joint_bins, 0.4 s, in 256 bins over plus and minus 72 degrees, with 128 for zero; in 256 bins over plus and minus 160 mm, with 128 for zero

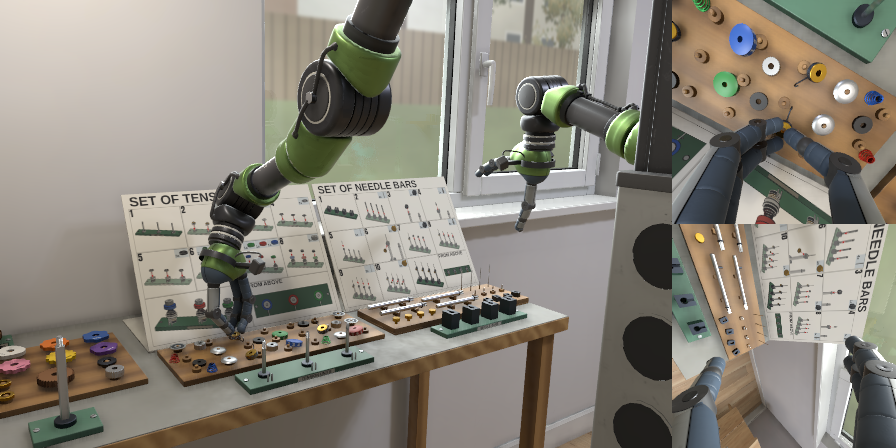R joints 5 -16 124 -5 -104 -5, 457 -266 256, 69 -8 -72, 72 4 69, 126, tips 0 -75 146, 12 74 147, -12 74 147. L joints 6 26 41 -32 -86 -64, 528 316 45, -7 -10 -99, -44 89 -6, 0, tips 0 9 145, 12 -9 147, -12 -7 146. Torso joints 814. Base. Camera -420 669 423, 84 -50 -19, -51 -86 2

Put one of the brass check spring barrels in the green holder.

128 128 128 128 128 128 255 128 128 128 128 128 128 128 128 128 128 97 183 123 119 106 0 128 127 127 128 129 128 128 129 127 128 128 128 128
